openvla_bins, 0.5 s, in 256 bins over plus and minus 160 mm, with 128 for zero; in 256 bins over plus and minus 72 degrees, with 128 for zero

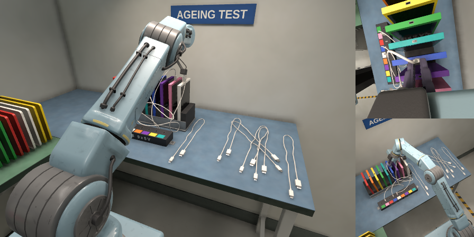R -79 -210 919, -52 64 57, 38 -42 82, 10. Camera 1271, 0 -89 -45

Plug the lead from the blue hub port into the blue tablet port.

128 137 133 128 128 128 0
